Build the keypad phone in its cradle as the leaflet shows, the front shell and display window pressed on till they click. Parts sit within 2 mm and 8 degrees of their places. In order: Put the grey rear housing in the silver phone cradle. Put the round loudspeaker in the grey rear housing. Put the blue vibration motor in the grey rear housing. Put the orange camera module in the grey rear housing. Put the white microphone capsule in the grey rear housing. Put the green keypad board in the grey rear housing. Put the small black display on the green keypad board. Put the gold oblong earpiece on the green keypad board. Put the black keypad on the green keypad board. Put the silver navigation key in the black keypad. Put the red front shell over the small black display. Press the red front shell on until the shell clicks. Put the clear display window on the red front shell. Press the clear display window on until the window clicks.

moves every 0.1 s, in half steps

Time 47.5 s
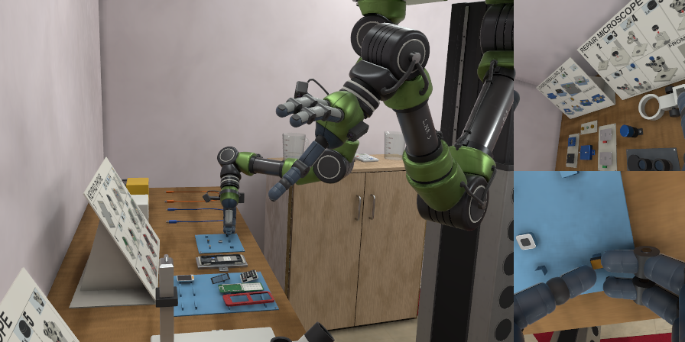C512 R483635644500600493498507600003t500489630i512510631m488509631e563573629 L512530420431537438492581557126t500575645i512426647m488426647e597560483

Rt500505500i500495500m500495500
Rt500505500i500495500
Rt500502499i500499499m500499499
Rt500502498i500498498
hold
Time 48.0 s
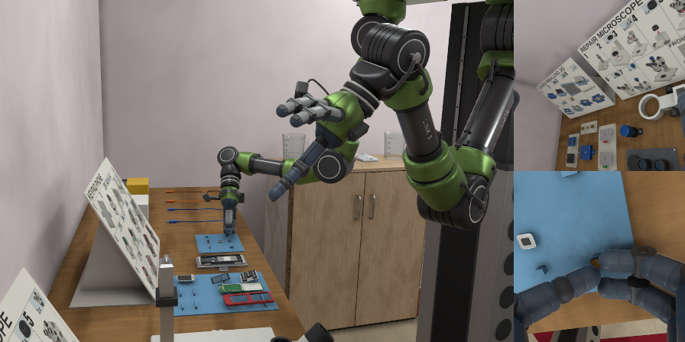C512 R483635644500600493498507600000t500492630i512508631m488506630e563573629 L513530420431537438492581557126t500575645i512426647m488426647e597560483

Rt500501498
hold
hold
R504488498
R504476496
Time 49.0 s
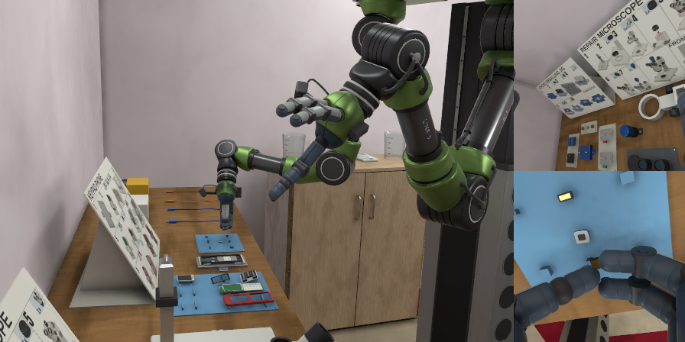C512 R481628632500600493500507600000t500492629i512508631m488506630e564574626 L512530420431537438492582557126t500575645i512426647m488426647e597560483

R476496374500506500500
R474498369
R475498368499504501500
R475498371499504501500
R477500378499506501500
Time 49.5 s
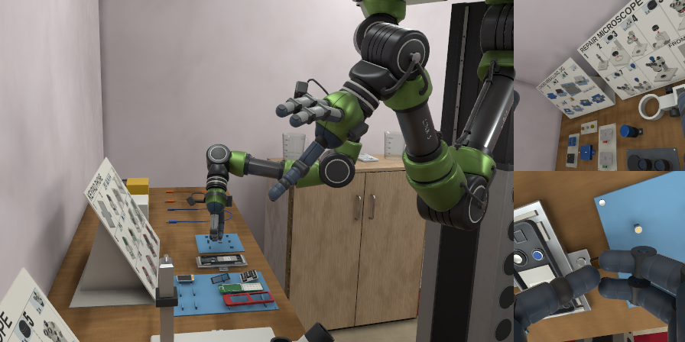C512 R476627607500600493503507600000t500492629i512508631m488506630e564574620 L512530420431537438492582557126t500575645i512426647m488426647e597560483

R479504393
R484508411
R489514438499502501500
R494516459
R498512479
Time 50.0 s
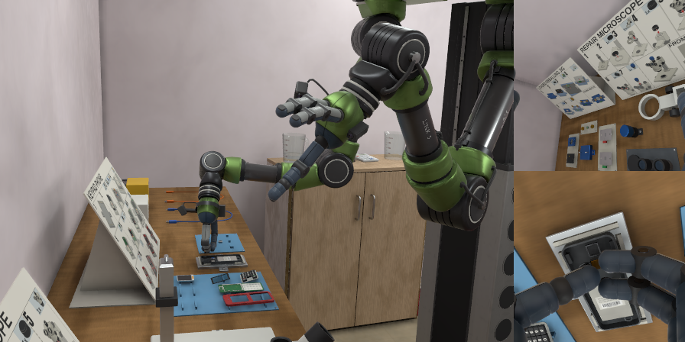C512 R472630590500600493505507600000t500492629i512508631m488506630e561573616 L512530420431537438492581557126t500575645i512426647m488426647e597560483

R501506490
hold
Rt500501500i500497498m500499500
hold
hold
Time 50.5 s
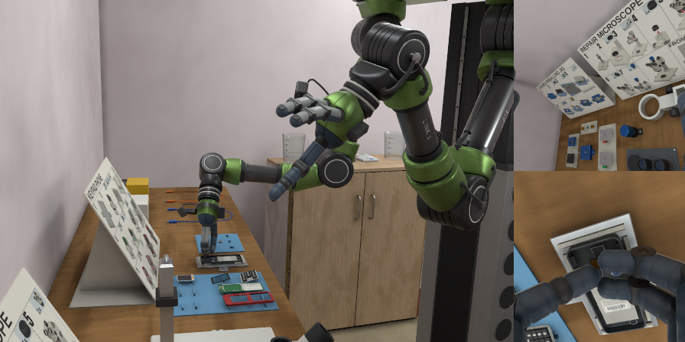C512 R472630589500600493505507600000t500491630i512508630m488505630e561573616 L512530420431537438492581557126t500575645i512426647m488426647e597560483

R503506500500502500500
R503512500500504500500
R503516500
R504512498
R504508498
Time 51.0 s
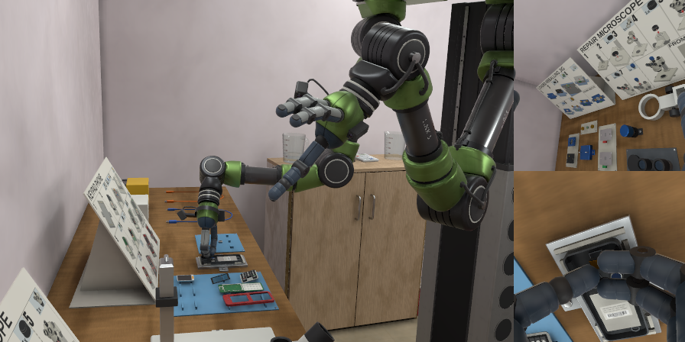C512 R471633589500600493507507600000t500491630i512507630m488505630e561573616 L512530420431537438492581557126t500575645i512426647m488426647e597560483

R504506498
hold
R501502499
hold
hold
hold
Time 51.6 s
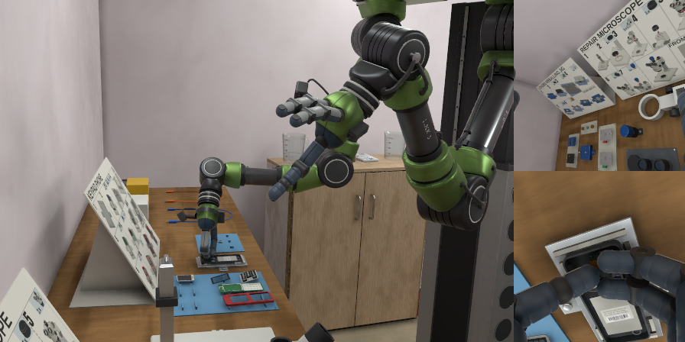C512 R471634589500600493507507600000t500491630i512507630m488505630e561573616 L512530420431537438492581557126t500575645i512426647m488426647e597560483

Rt500502499i500499500
Rt500501500
Rt500499500i500501500m500501500
Rt500497500i500502500m500503500
Rt500496500i500504500m500504500
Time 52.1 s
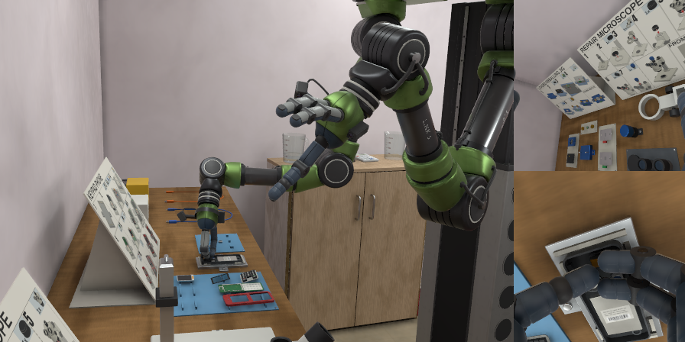C512 R471634589500600493507507600000t500491630i512508630m488506630e561573616 L512530420431537438492581557126t500575645i512426647m488426647e597560483

Rt500494500i500505500m500508500
Ri500505500
Ri500503500
hold
hold
hold
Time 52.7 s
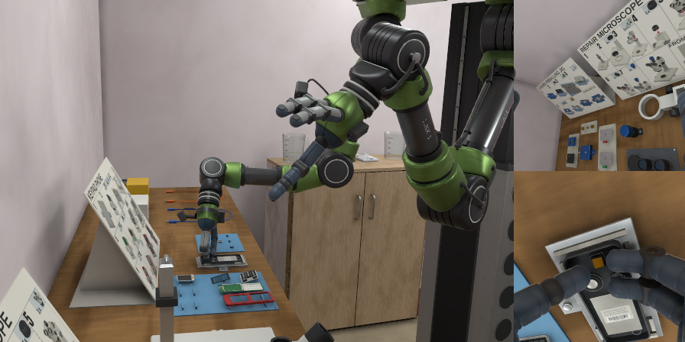C512 R471634589500600493507507600012t500485630i512514630m488514630e561573616 L512530420431537438492581557126t500575645i512426647m488426647e597560483

hold
R504492501507496496500
R504488501514492491500
R506486505522486485500
R507492510526482481500
R508496512530478479500
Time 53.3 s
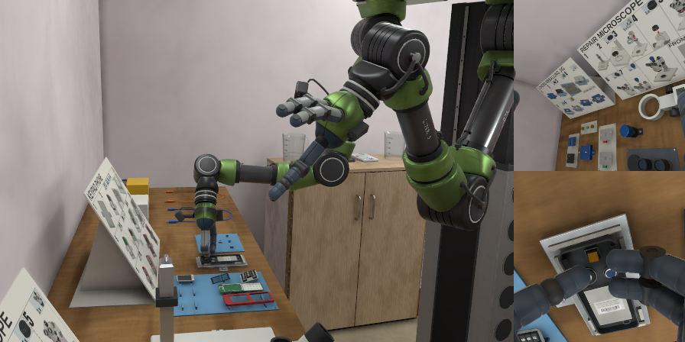C512 R472632590507600503500497600012t500485630i512514630m488514630e556572615 L512530420431537438492581557126t500575645i512426647m488426647e597560483

R509500514532480480500
R507504510524486486500
R506506505512492492500
R504506501
R504504498
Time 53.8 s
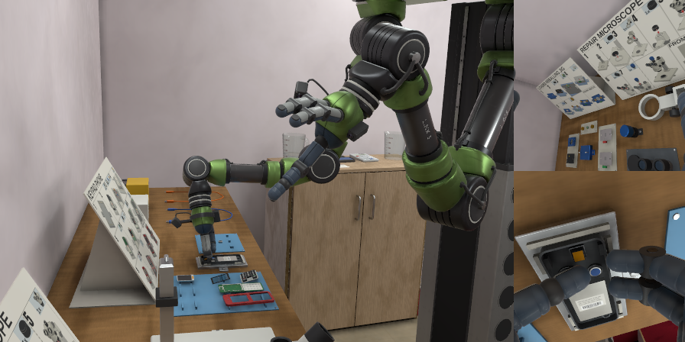C512 R473633592515597519490483598012t500485630i512514630m488514630e550569612 L512530420431537438492581557126t500575645i512426647m488426647e597560483

R504504498
hold
R501502499
R499500499
R497498497
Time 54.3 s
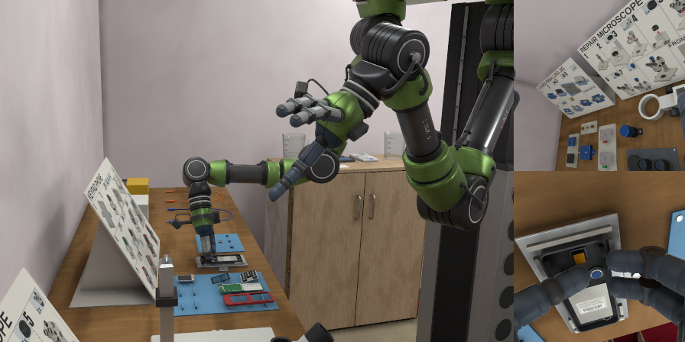C512 R473634592515597519489483598012t500485630i512514630m488514630e549569612 L512530420431537438492581557126t500575645i512426647m488426647e597560483

R499498499
R499498499
hold
hold
R501500499
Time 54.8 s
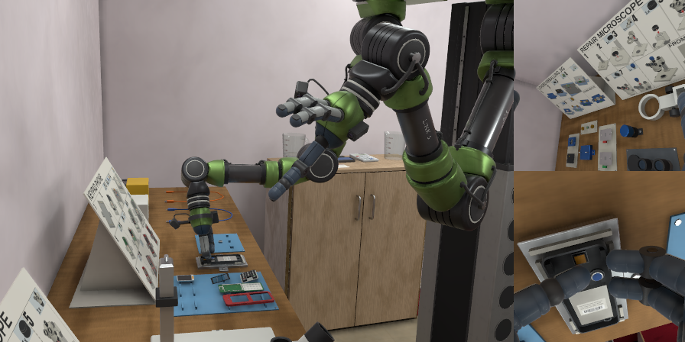C512 R472634592515597519489483598012t500485630i512514630m488514630e549569612 L513530420431537438492581557126t500575645i512426647m488426647e597560483

hold
Rt500500499
R503498500
R503496500
R506492500
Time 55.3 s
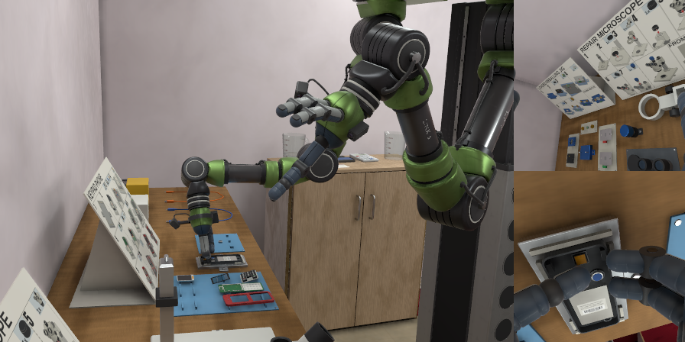C512 R472633592515597519489483598012t500485629i512514630m488514630e549569612 L512530420431537438492581557126t500575645i512426647m488426647e597560483

R506490500
R508490500
R506494500
hold
hold
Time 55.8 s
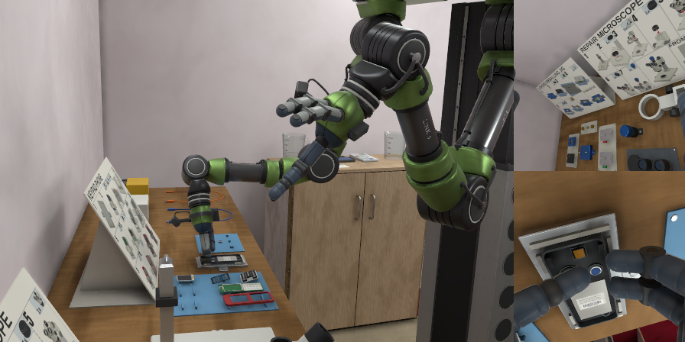C512 R472632592515597519489483598012t500485629i512514630m488514630e549569612 L513530420431537438492581557126t500575645i512426647m488426647e597560483

hold
R504488501t500503500i500497500m500497500
R504478507496500502500t500501500i500499500m500499500
R505472527489498506500t500502500i500497500m500498500
R503476552481496509500
R503484579472494512500t500504498i500497499m500497499
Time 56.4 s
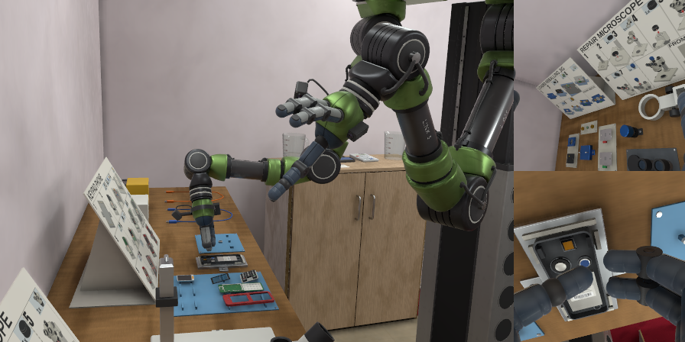C512 R472629595513598514489488599008t500487629i512511630m488512630e551570614 L512530420431537438492581557126t500575645i512426647m488426647e597560483

R505492595466492513500t500501500i500499500m500500501
R504498596465492514500t500503499i500498499m500498499
R505504586468494511500t500499501i500499500m500500501
R505510565475496509500t500502499i500498499m500498499
R503514544483496506500t500499502i500501501m500500501
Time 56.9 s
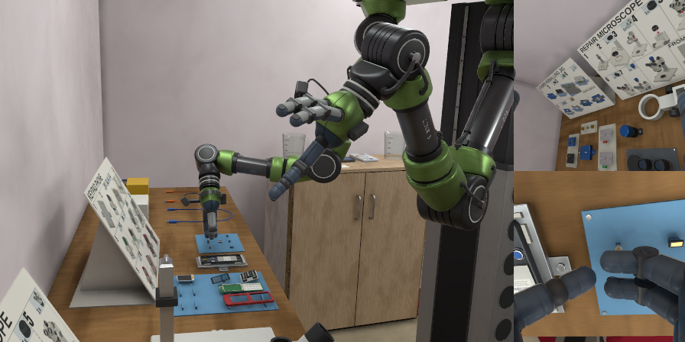C512 R472628613504599491484510598004t500489628i512509630m488510630e555571623 L512530421431537438492582557126t500575645i512426647m488426647e597560483

R504510523490498505500t500500501
Rt500499501
hold
hold
hold
R503510500
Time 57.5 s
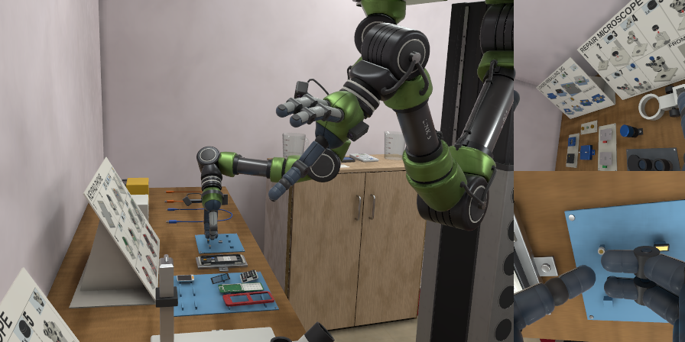C512 R472630616502599486483514598005t500488629i512510631m488510631e555571624 L512530420431537438492581557126t500575645i512426647m488426647e597560483

R503522500500498500500
R503526500
R503522500
R503516500
R504510498
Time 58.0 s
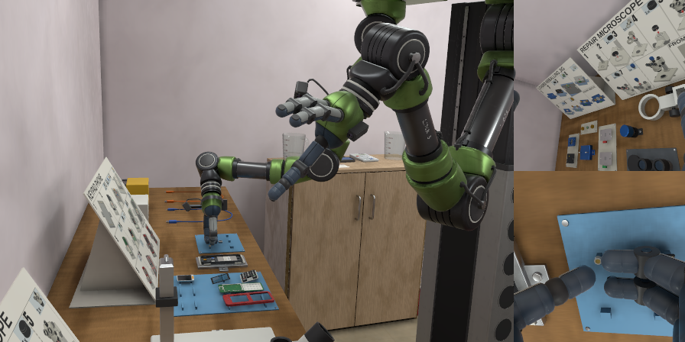C512 R472634616502599486482514597005t500488629i512510631m488510631e554571624 L512530420431537438492581557126t500575645i512426647m488426647e597560483

R504506498
R504504498
hold
R503500500
hold
hold
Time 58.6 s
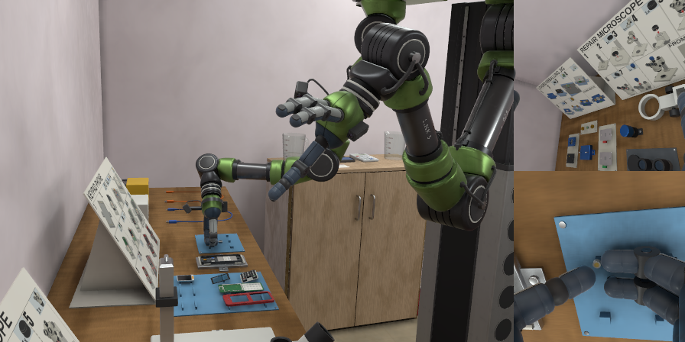C512 R472635617502599486482514597005t500488629i512510631m488510631e554571624 L512530420431537438492581557126t500575645i512426647m488426647e597560483

Rt500505500i500495500m500495500
hold
Ri500495500m500495500
Rt500501499i500499499m500499499
Ri500499499m500499499
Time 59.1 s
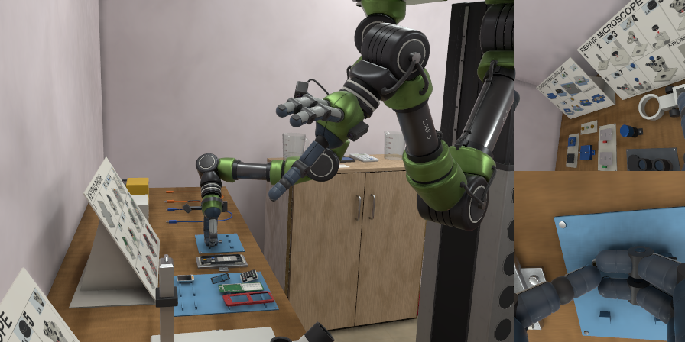C512 R472635617502599486482514597000t500492629i512506631m488506630e554571624 L512530420431537438492581557126t500575645i512426647m488426647e597560483

hold
Rt500501500
hold
hold
hold
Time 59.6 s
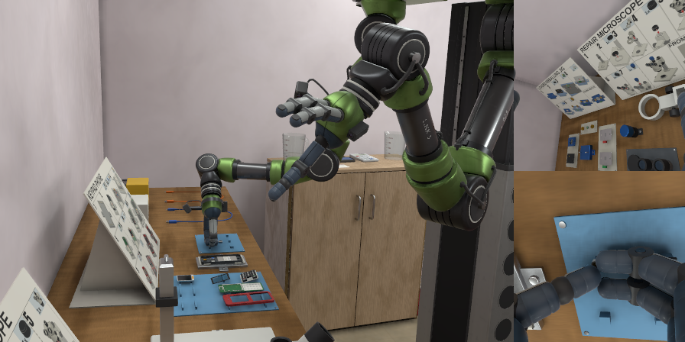C512 R472635617502599486482514597000t500492629i512506630m488505630e554571624 L512530420431537438492581557126t500575645i512426647m488426647e597560483

R504496498
hold
R504494498
Ri500499500
R503496500
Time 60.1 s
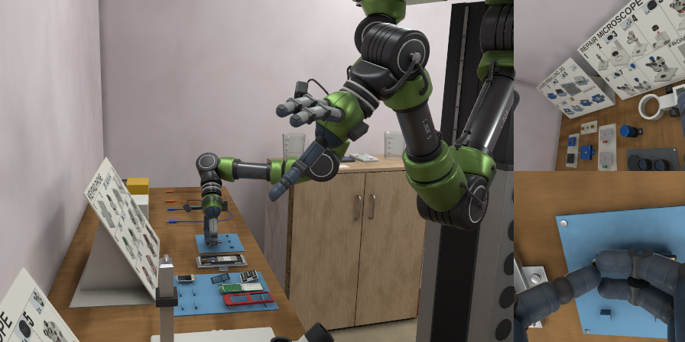C512 R472635616502599486482514597000t500492629i512506631m488505630e554571624 L512530420431537438492581557126t500575645i512426647m488426647e597560483

hold
hold
R503490500
R506478497
R514466488
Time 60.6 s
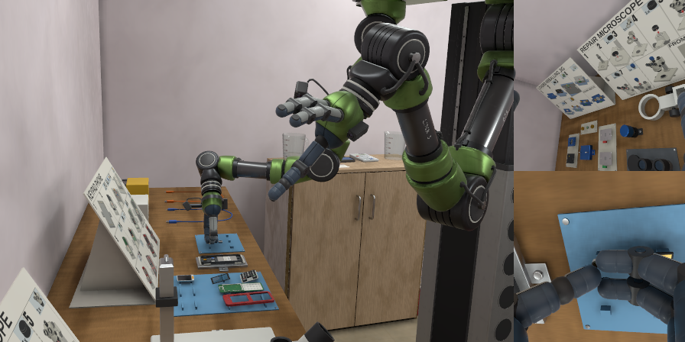C512 R472633617502599486482514597000t500492629i512506631m488505630e554571624 L512530420431537438492581557126t500575645i512426647m488426647e597560483

R527462476
R546468456501500501500
R563478441
R574490429
R577498426500498500500
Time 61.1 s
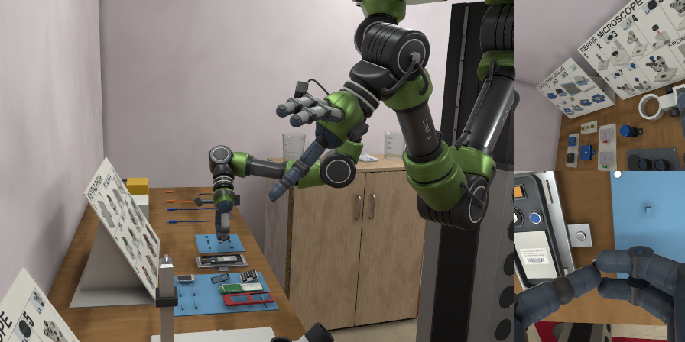C512 R481627608502599487482513598000t500492629i512506631m488505630e565574621 L513530420431537438492581557126t500575645i512426647m488426647e597560483

R571504432
R562508443
R547512459500500500500
R532516472
R516514485
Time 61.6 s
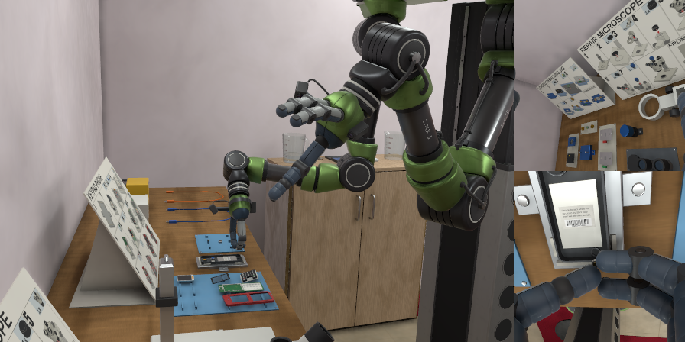C512 R493629596502599488482513597000t500492629i512506631m488505630e577576618 L513530420431537438492581557126t500575645i512426647m488426647e597560483

hold
R504502498
hold
hold
R504506498503500503500
R504512498504500504500
